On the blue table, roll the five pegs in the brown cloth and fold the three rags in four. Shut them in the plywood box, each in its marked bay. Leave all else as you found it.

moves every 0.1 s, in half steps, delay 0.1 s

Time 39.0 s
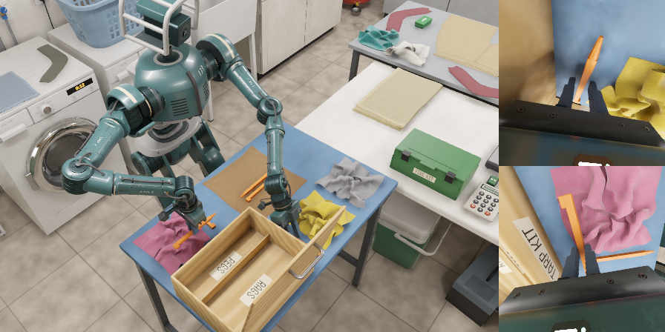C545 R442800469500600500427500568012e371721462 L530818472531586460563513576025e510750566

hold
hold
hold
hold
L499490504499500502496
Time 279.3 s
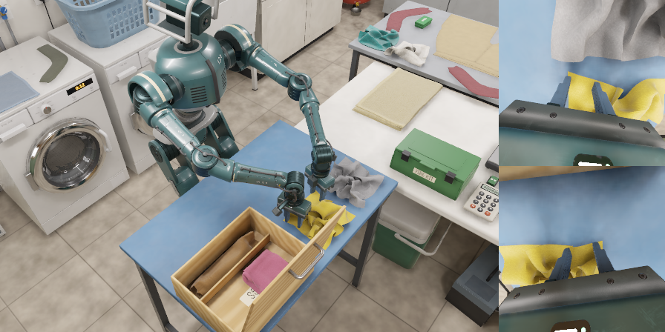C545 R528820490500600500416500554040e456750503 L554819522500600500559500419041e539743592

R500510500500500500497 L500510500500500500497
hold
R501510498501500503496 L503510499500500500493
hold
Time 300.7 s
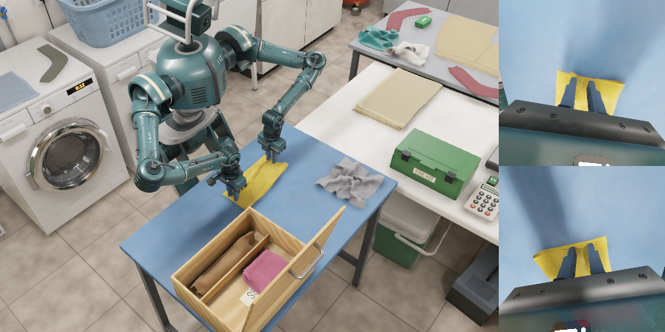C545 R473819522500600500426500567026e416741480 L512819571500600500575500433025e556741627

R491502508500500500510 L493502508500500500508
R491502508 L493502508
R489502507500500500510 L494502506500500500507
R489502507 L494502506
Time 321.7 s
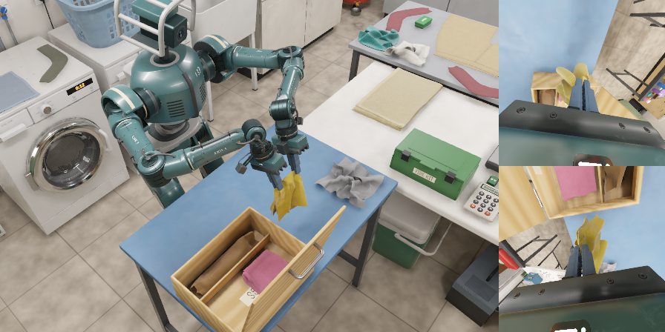C545 R513757475533593482430537562004e424722467 L529757493522593469570463439002e529710584

B500461501
B500461500
B500462500
B501464501
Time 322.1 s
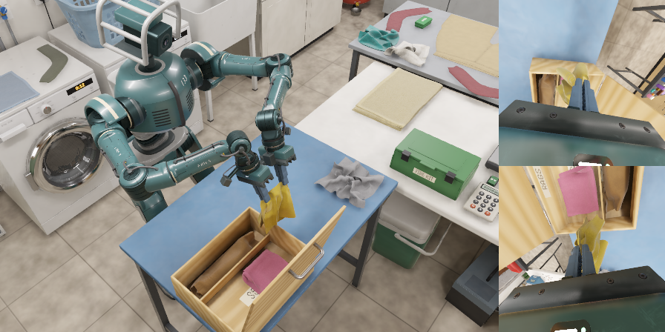C545 R503757463533593482430537561004e414722454 L518757481522593469570463439002e518710572

B501466501
B500469501
B500472500
B500475501
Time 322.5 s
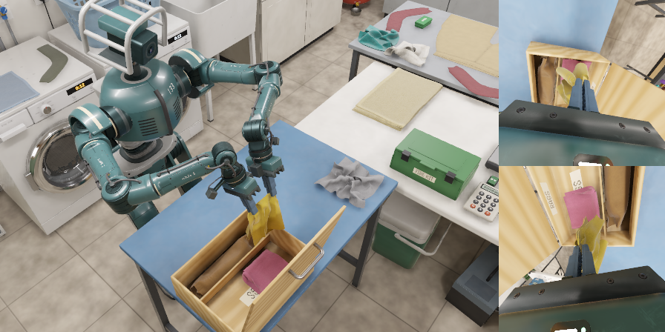C545 R493757452533593482430537561004e404722444 L509757470522593469570463439002e508710561

B500478500
B500483500
B500487500
B500492501
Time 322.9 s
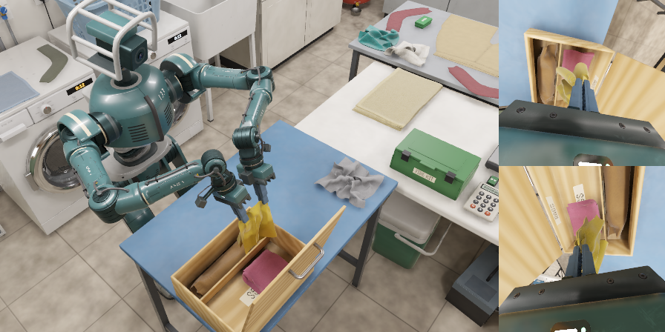C545 R487757446533593482430537561004e398722437 L503757463522593469570463439002e502710554

hold
hold
hold
hold
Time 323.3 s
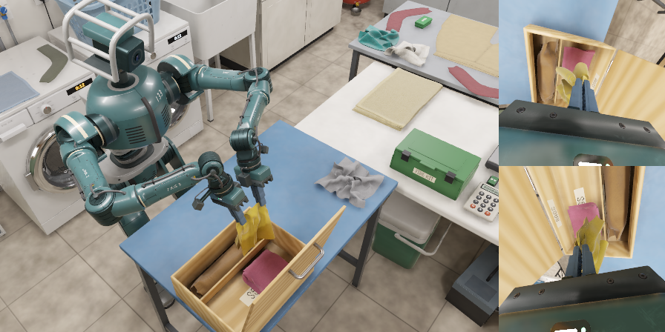C545 R486757444533593482430537561004e397722435 L501757462522593469570463439002e501710553

hold
hold
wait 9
R504502495498500499500 L504502495498500499500
R510504489497500497500 L510504489497500497500
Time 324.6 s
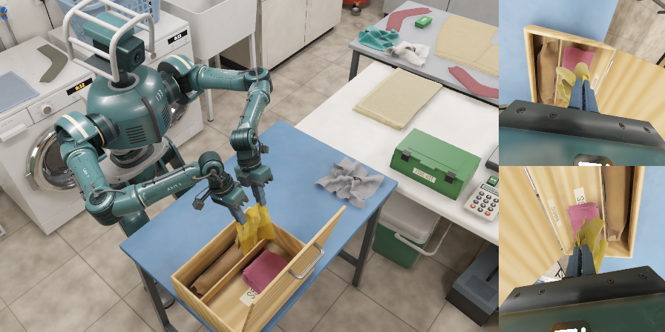C545 R486757444533593482430537561004e397722435 L502757462522593469570463439002e501710553

R518506479496500494500 L520508479496500494500
R527508469492500491500 L529510470492502491500
R535512459491500489500 L536514462491502490500
R539516454488502485500 L544516458489500488500
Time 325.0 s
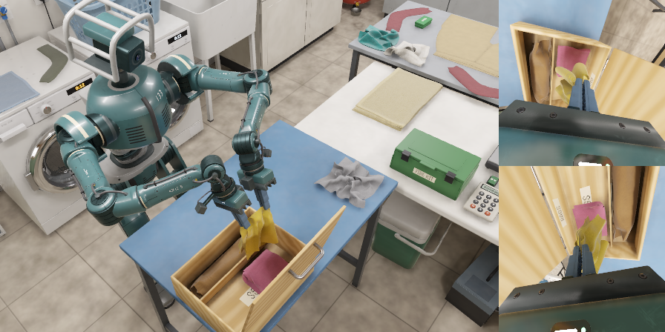C545 R489758440536591479431541560004e398723436 L505758458525591466568458440002e500711551

R539518454488502485500 L542518457489500488500
R538522458487500487500 L541522459487502487500
R538526458487500487500 L541528461487502487500
R537532460487500487500 L540534463488500485500e491518484
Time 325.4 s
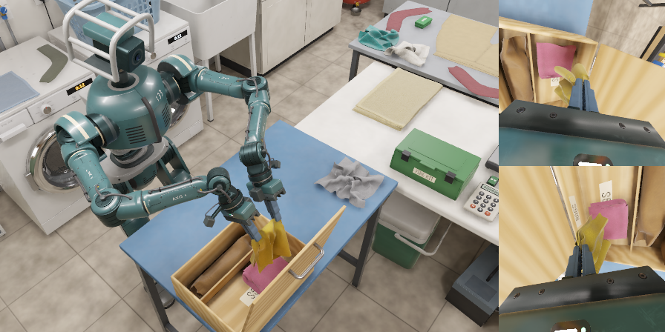C545 R498762431545585472436552557004e400726437 L514762449532585459564448443003e498715547

R534536461487500487500 L535538465488498485500
R532540462487500487500 L534538467487498487500
R530542468489500488500 L533542471489500488500
R529544470489502488500 L532544473489500488500
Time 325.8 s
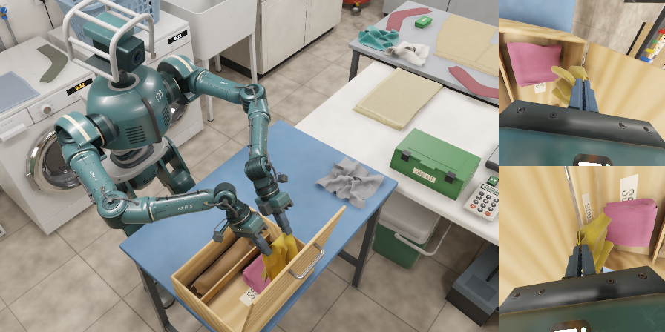C545 R505769424552578465441562552004e402731439 L521769442540578452559438448003e496720543

R525542475489502488500e508520509 L527544477489500488500
R518538479491500489500 L521538482491500490500
R511526487494500492500 L514528490494500494500
R507518492495500496500 L508518494495498496500
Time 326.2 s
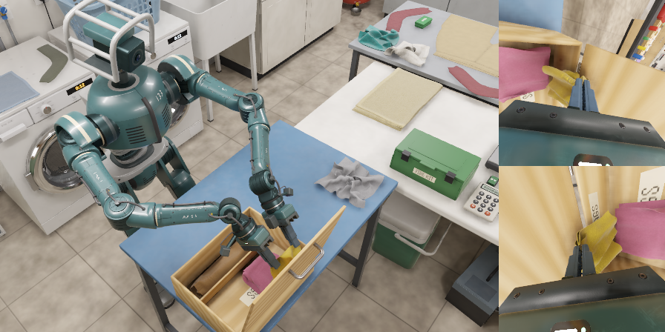C545 R511778419558571460447570547004e404736440 L527778437546571447553430452003e494727540

R503508497 L505508498
hold
hold
hold
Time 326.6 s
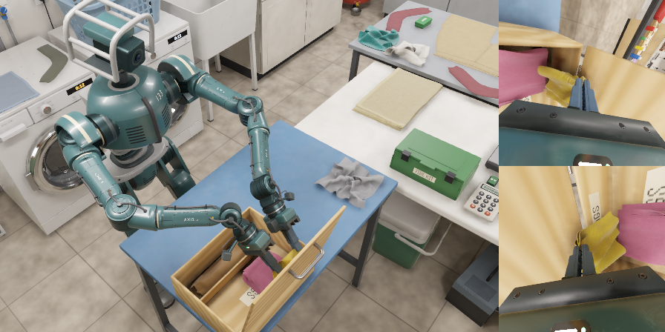C545 R511780418559569459448572546004e404737441 L528780436548569446552428454003e494729539

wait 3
R497496501502500501500 L499496502502500501500
R495492502 L496492505504500501500
R491484508505500504500 L490484509505500504500
R485480512508502509500 L485480512506500506500
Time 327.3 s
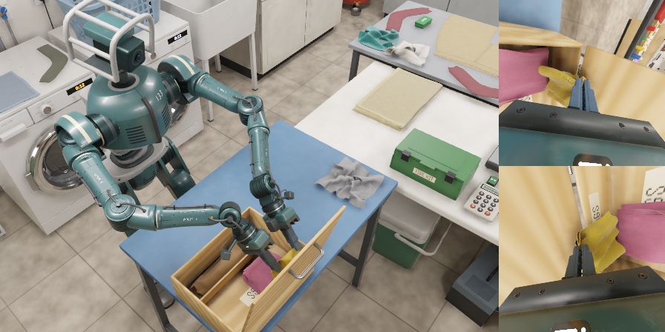C545 R511779418559570460447571547004e404737441 L527779437547570447553429453003e494728540

R482474515509502510500 L480472514509500510500
R479472518509500511500 L479470518511500512500
R476474519511500512500 L476472521513502513500
R476478521513500513500 L475478523513500513500
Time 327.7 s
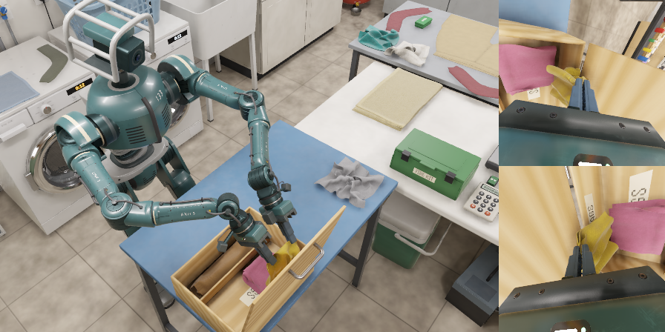C545 R507774421553577464443564551004e403734440 L523774440541577451558437449003e495724541

R473482523514500515500 L473484523514500515500
R473486524516500516500 L473488523516500516500
R475492523516500516500 L475490523514500515500e500484500
R478494520512500515500 L478492520513500513500e498484499
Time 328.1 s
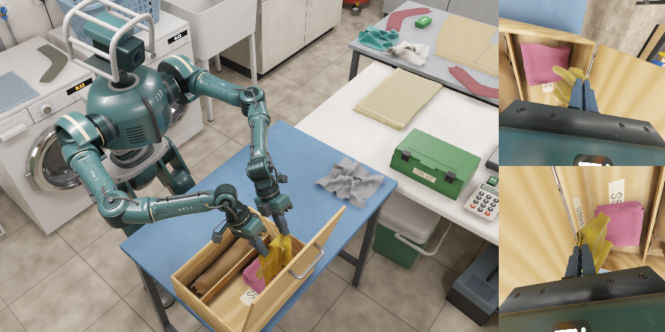C545 R501771426545585472437552557004e402730439 L518770445533585460564449443003e496721542

R484494516509500511500 L484496516509500510500
R490496509506500506500 L490498509506500506500
R497498503
R497500501 L499498502
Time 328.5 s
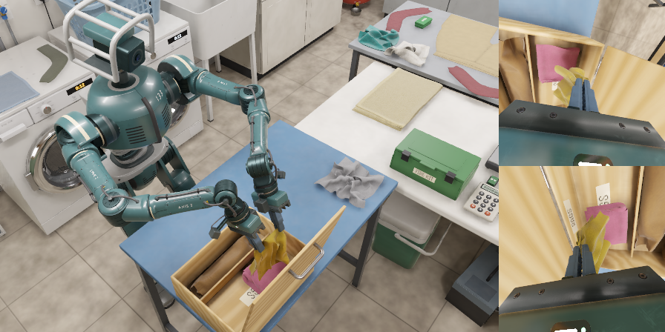C545 R499769429539589478433544560004e403729439 L515770448527589464567456440002e496719542

hold
L500500500
hold
hold
hold
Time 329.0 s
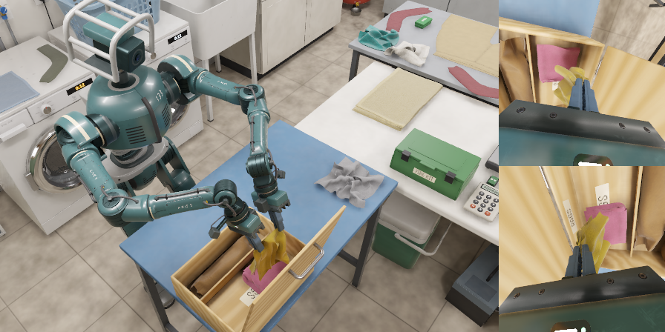C545 R498769429539589478434544560004e402729439 L515769448527589464567456440002e496719542

hold
hold
hold
hold
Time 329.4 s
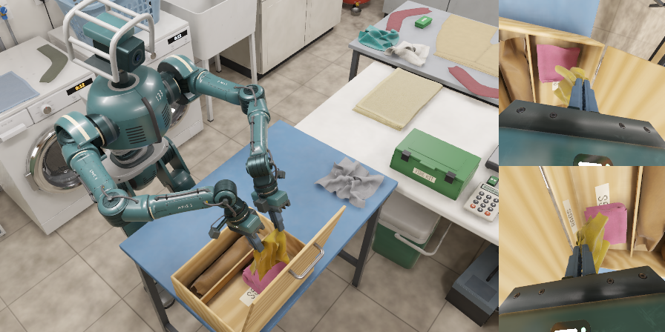C545 R498769429539589478434544560004e402729439 L515769448527589464567456440002e496719542

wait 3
R494494504501500503500 L494492504501500503500
R487486513502500505500 L487484513503500503500
R478470522506500506500 L478470522506500506500
R468460531508500509500 L467460529508500509500
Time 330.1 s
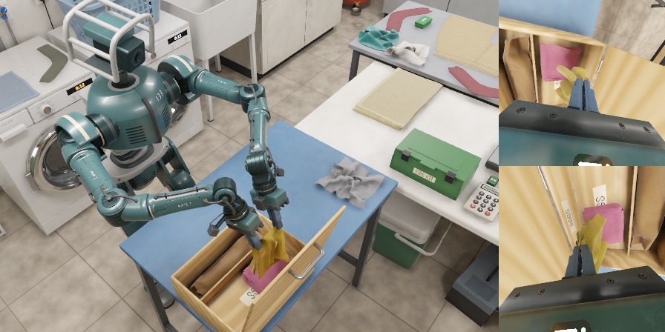C545 R497768431537590479433542561004e402728439 L513767449526590466567458439002e496718543

R461454535509500511500 L461454533509500511500
R459456539509500511500e488470492 L458456536511500512500e505486510
R456464542509498511500 L455464540511500512500e506470519
R451476545511498512500 L450474542509500510500e509474522
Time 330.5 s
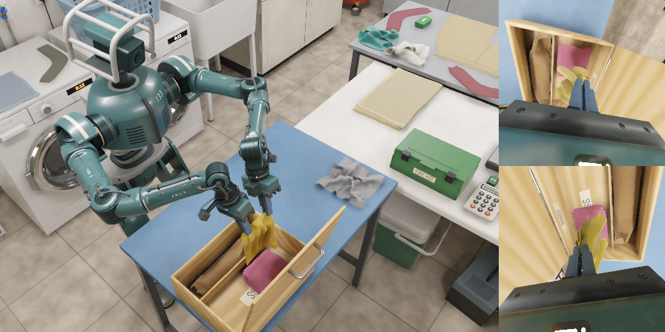C545 R489758438530594484430533563004e400723437 L505758456518594472570468437002e497714546

R447488545511500512500 L447486545509500510500e511482523
R444498546509500511500 L443498548511500510500e511494523
R441500548509500510500 L443500548509500510500e511494523
R441500550509500510500 L441500548509500510500e510498520
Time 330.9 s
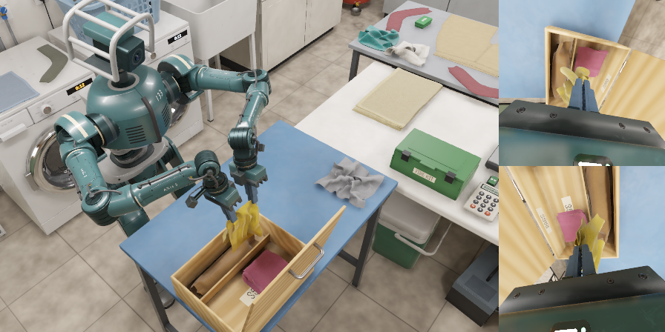C545 R477756448523597490427524565004e395721434 L493756466512597478572477435002e500710551

R441500550509500510500 L441500548509500510500e508494520
R441502548509500511500 L441500548509500511500
R441500548509500511500 L441500548509500511500
R441500548509500511500 L441500548509500510500
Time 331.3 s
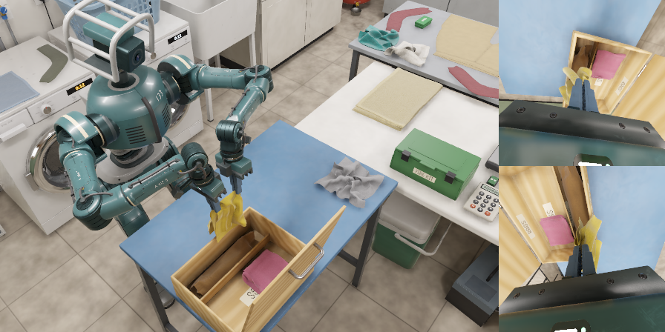C545 R465756457517599496426515566004e390722431 L481756475505599484574485434002e501709555

R441502548509500510500 L441502548509500510500
R444504546509500510500 L444504546509500510500
R448516541509500510500 L448516541509500510500e504502508
R452530536508500509500 L452530536508500509500
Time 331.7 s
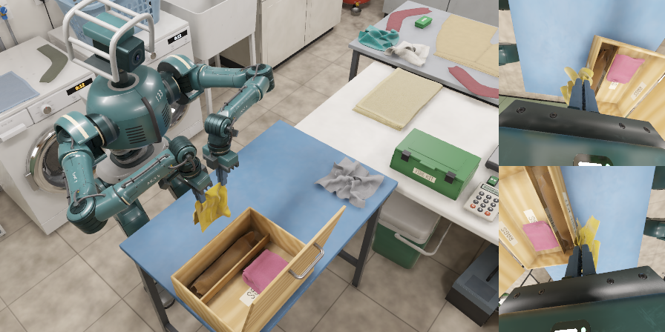C545 R453756467510599502426506567004e386724430 L469756485499599490575494434002e503709558

R459546528506500506500 L457544528506500506500
R463556523506500506500 L461556522504500506500
R464560519506500506500 L464560519504500506500
R464560517504500506500 L466560518504500506500
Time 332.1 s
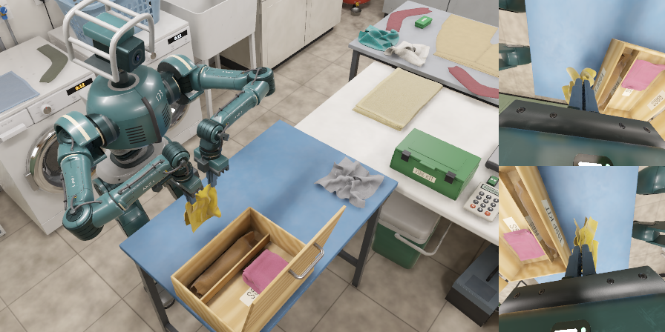C545 R444766473505600506426500567004e382729428 L460766491494600494575500434002e503712558

R468560519504500506500 L468560519505500504500
R473560523504500506500 L473560523505500504500
R489558526 L489558526e506524508
R506554532 L506556532501500503500
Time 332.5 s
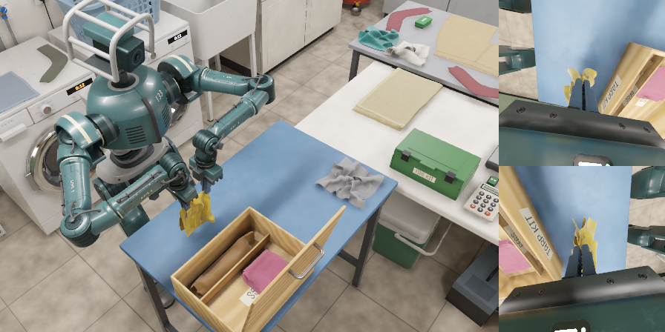C545 R438779477502600509426495567004e378736428 L454779495491600497575505434002e504719557

R522550539502500501500 L522550539
R532542543 L534542543
R540532545 L540532545
R545526549 L545526549
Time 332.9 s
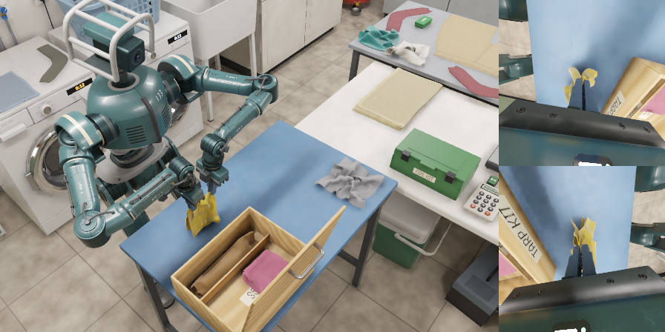C545 R443789485501599510426494567004e384742431 L459789503490599497575506434002e507724564

R546522552 L548522550
R546520552 L548520552
R545520549 L545520549e509498566
R542518544e550504534 L541518546e505498561
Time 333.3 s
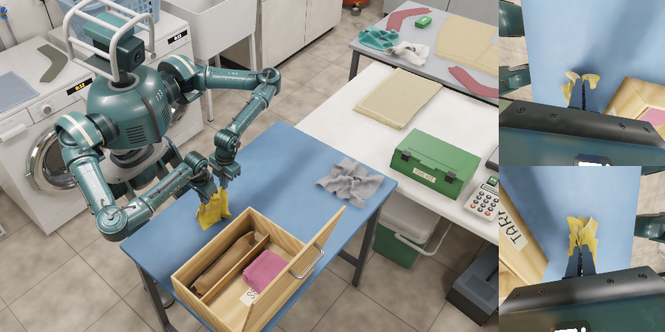C545 R452793496501599510426494567004e396745438 L468793514490599497575506434002e510727578

R533514534 L533512534
R522506522 L521508524
R509504511 L509504510
L503502503
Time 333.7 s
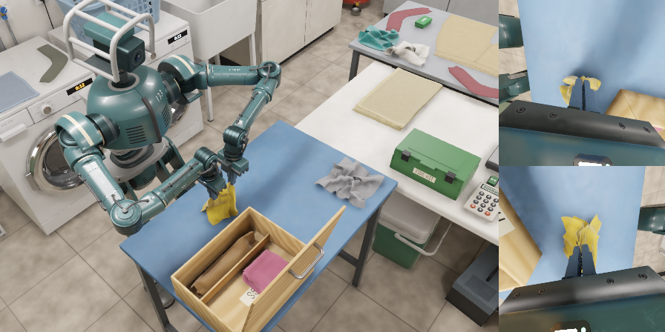C545 R458796502501599510426494567004e404746444 L474796520490599497575506434002e511727589

hold
hold
R506506506 L508506507
R514514515 L516514516499500497500
R524524529498498499500 L526524528
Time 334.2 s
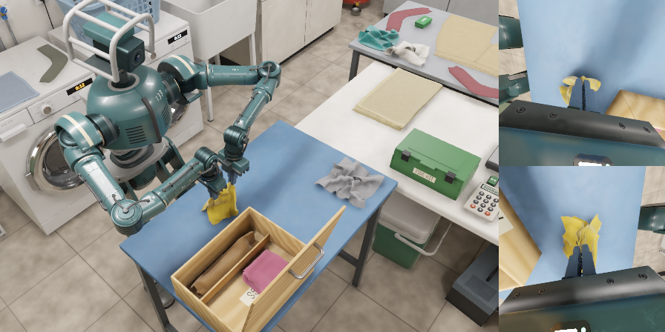C545 R459796503502599510426495567004e405747444 L475796521490599497575506434002e510727590

R530530536 L532530536
R533532541499500497500 L534534541499502497500
R533532539499500497500 L535534539
R533534541497500497500 L534534541499500497500
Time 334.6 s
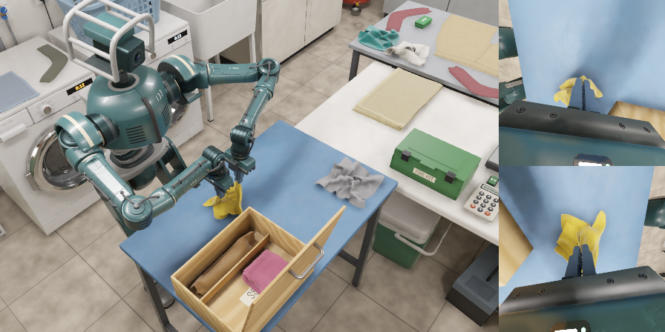C545 R464802510502600509425496566004e411749451 L481802528491600496575504433002e510729599

R533534539497500497500 L535534539497500497500
R533536539 L533534541497500497500
R531534538499500497500 L533534539497500497504
R528530535497500497500 L530530536
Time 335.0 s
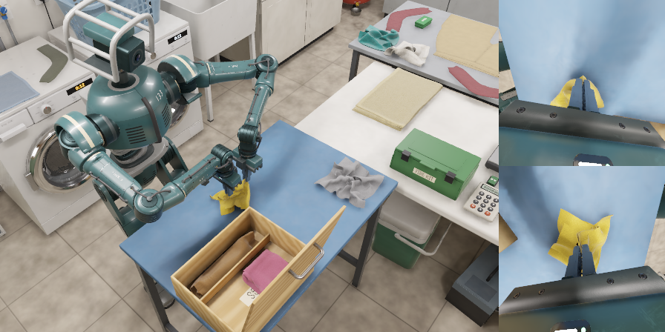C545 R471809518504600507425498566004e417753460 L487809536493600494574501433002e507732609

R524524529497500497507 L526526530499500497508
R516516520 L516516520e495492515
R512508515501500498509 L511508512500500500507e497494509
R508504509 L510502508
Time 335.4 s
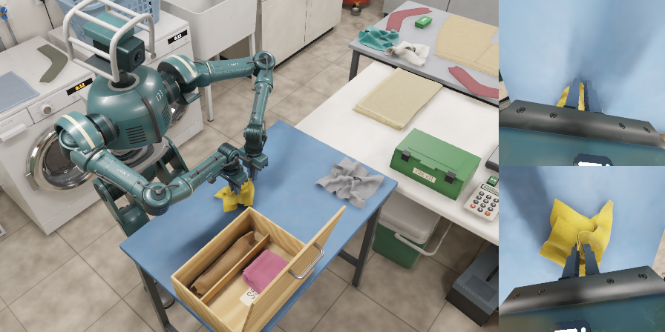C545 R476814524505600506425500566011e420754468 L492814543494600493574500433010e505732615

R506502506500500500506 L508502509500500500506
R503500503
R502498501500500500506 L501498503500500500507
hold
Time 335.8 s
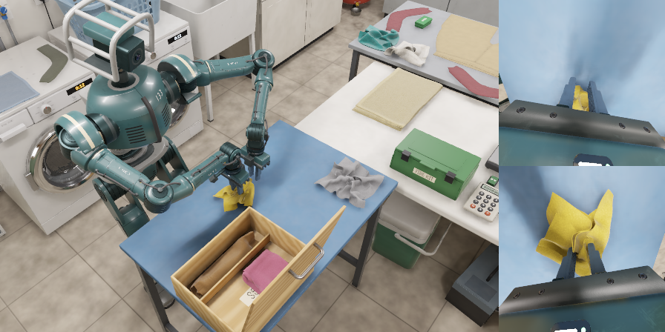C545 R477815526506600506425500566024e421754470 L494815544494600493574500433024e504732617

R499496497500500500506 L502496501500500500505
R497494497 L502492501
R495488496 L502488501501500498500
R491472490 L503474503
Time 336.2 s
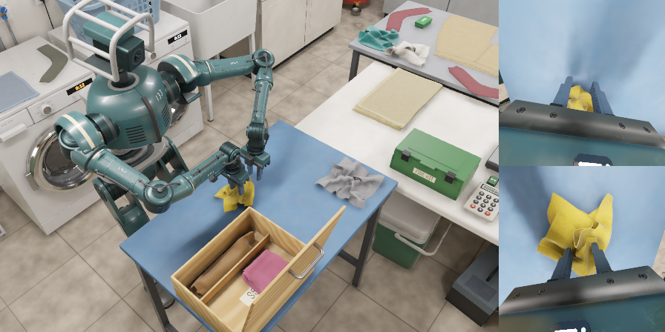C545 R477814525506600506425500566036e421754469 L494814544494600493574500433036e504731617

R488458485499500502503 L506458506503500499503
R483448482 L508446509503500499500
R481446481497500501500 L506444508503500499500
R482442479497500501500 L508444509
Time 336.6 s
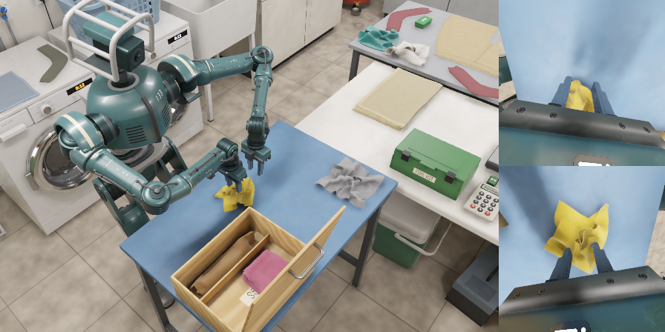C545 R475807523505600506425500566039e420751465 L495806545495600494574500433039e503729620

R481446481497500503500 L506446508503500499500
R486456485e499472483 L506456508
R489468490 L502468505503500499500
R494482494499500502500 L503484503
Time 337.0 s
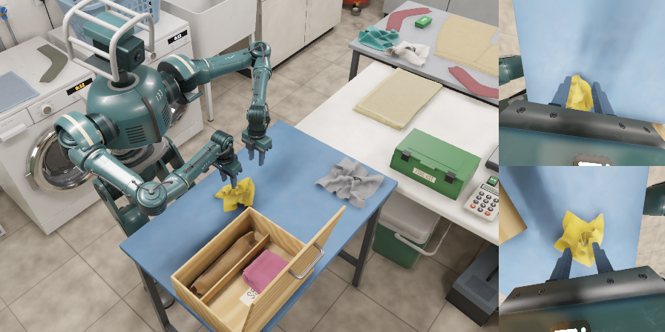C545 R471796519504600504425501566039e420746461 L497795547496600495574500433039e502726623

hold
hold
L500500500
R499502502
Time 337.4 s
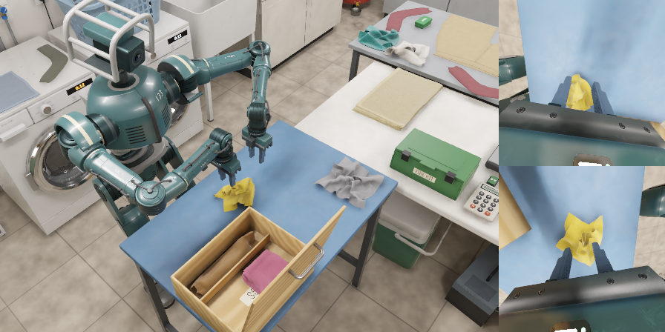C545 R471793518504600503425500566039e420744460 L497793547497600496574500433039e502726624

R492508504500502500500
R485516506499504502503
R476526509499508502500
R471534511497510503500
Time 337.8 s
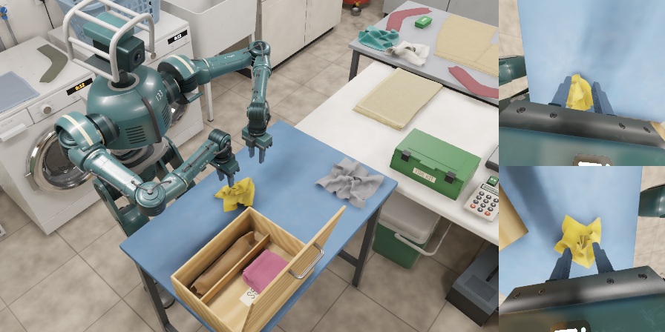C545 R469795519503600503427500568042e419745460 L497793547497600496574500433039e502726624

R466538514497510503500
R466538514499512504500
R466538512499512504500
R469538511499510504500
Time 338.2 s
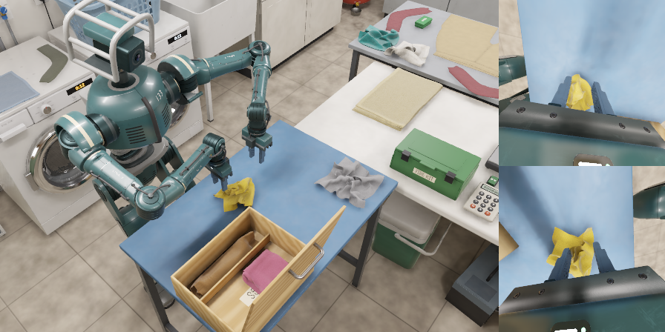C545 R462803522501600501432500574042e418750460 L497793547497600496574500433039e502726624

R478534509497506501500
R488530504500506500500
R496530501500504500500
R498530499
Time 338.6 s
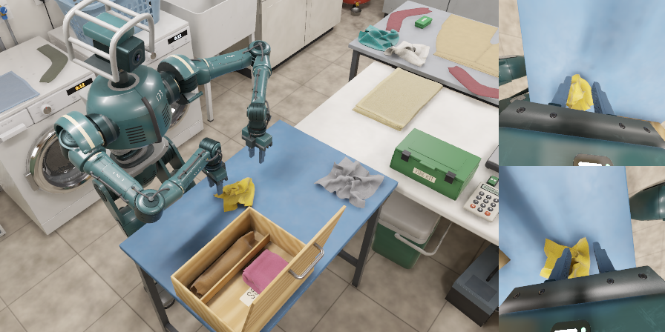C545 R458810523500600501436500577042e416754460 L497793547497600496574500433039e502726624

R500528500500502500500
R500526500500504500500
R500522500
R500516500
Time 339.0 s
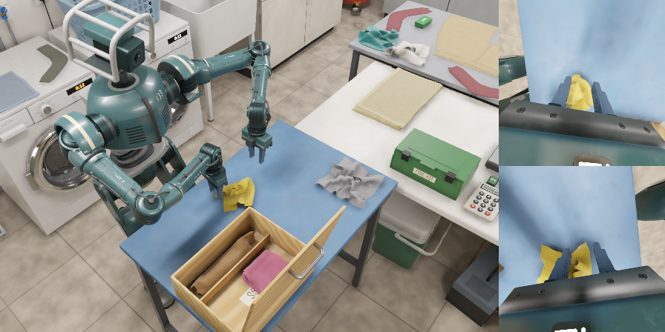C545 R457816523500600500438500578042e415757461 L497793547497600496574500433039e502726623

R500508500
R500504500
hold
hold
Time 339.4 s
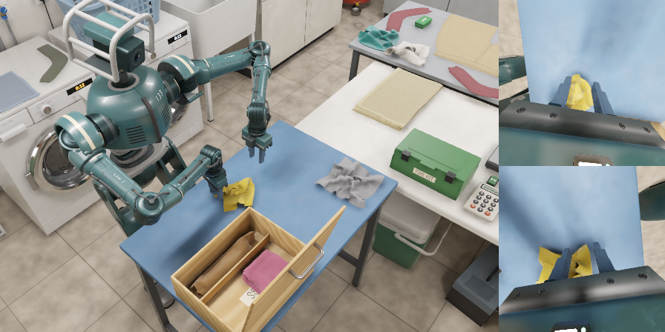C545 R457818523500600500438500578042e415758461 L497793547497600496574500433039e502726624

R500500500500500500480
hold
hold
hold
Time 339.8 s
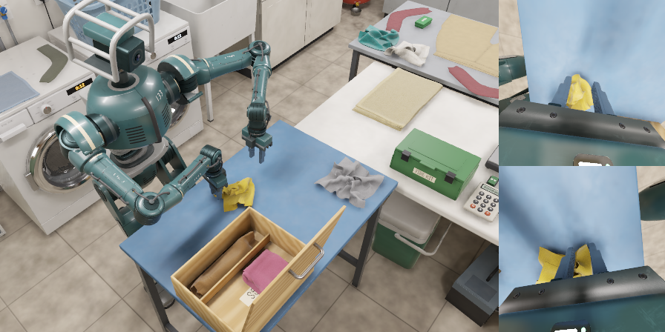C545 R457818523500600500438500578023e415758461 L497793547497600496574500433039e502726624

R500500500500500500490
R500500500500500500490
R500500500500500500494
R500500500500500500494
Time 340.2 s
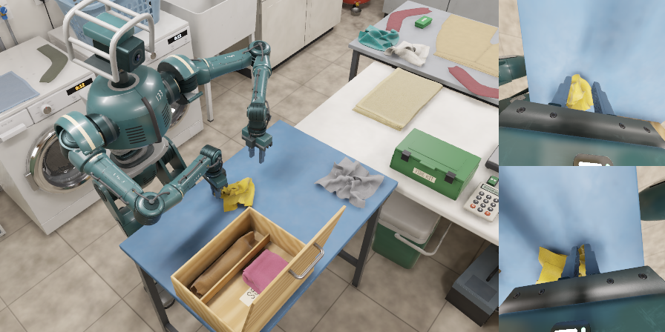C545 R458818523500600500438500578012e415758461 L497793547497600496574500433039e502726624

hold
hold
R500500500
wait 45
R500494500
R501486498
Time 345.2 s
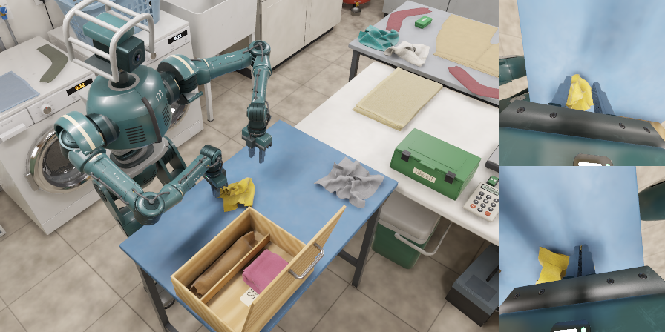C545 R457817523500600500438500578003e415758461 L497793547497600496574500433039e502726624

R501472498500498500500
R501460496
R500446494500496500500
R499436491499496502500
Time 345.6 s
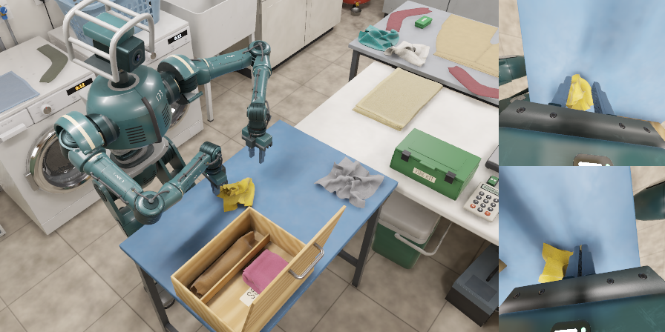C545 R458812523500600500437500578003e415756460 L497793547497600496574500433039e502726624

R499430489499496502500e507460486
R499428485501496503500
R496428480503496503500
R493432477503496503500
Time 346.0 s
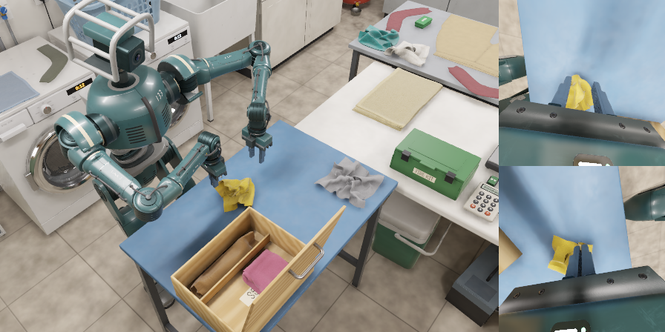C545 R458798520499600501435499576003e416748458 L497793547497600496574500433039e502726623

R496432475503496503500
R495432477503496503500e497450478
R494430475503496503500e497436478
R494430475503496503500e493442478
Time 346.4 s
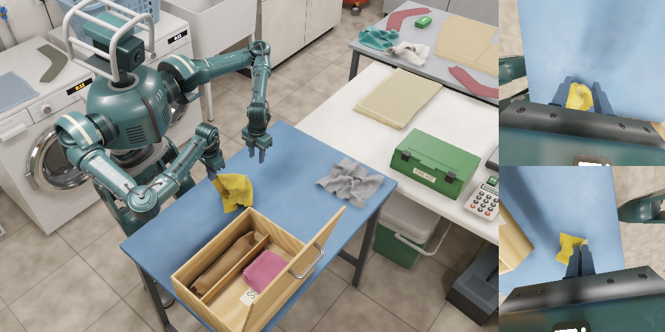C545 R456784515497600503433496574003e415741453 L497793547497600496574500433039e502726623

R494430475502496505500e490438480
R494432475502496505500e486434478
R493432472503498503500e480426478
R489432471503498503500e477438480 Le500496500
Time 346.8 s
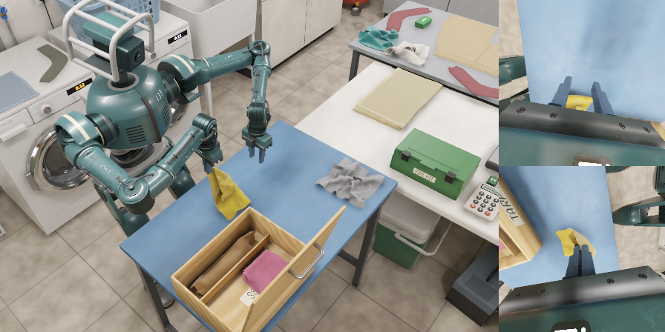C545 R455769510494600505431492572003e414727449 L497793547497600496574500433039e502726623

R485434470503496503500e475446481
R483434469503496503500e470440481
R483436469503496503500e470448483
R483436469503496503500e467450485
